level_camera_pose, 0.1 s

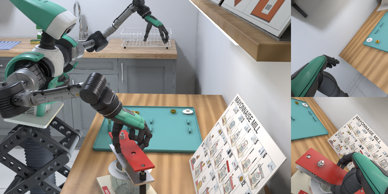R -42 467 853, -2 100 1, 93 1 38, 50, tips 15 12 124, 24 77 126, 7 77 125, -10 43 56, -22 42 51. L 53 346 1833, 0 100 1, -92 -1 39, 96, tips 15 12 123, 21 -106 124, 4 -106 125, -13 -107 122, -28 -104 102. Base. Camera 640, 0 35 94, 100 0 0
R489617463498600501593501538050t500500500i500500500m500500500r500500500l500500500 L513587708500600501408499539096t500500500i500500500m500500500r500500500l500500500 B500500500

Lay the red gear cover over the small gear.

R489620463498600501593501538035t503531494i498485498m499486496l501499501
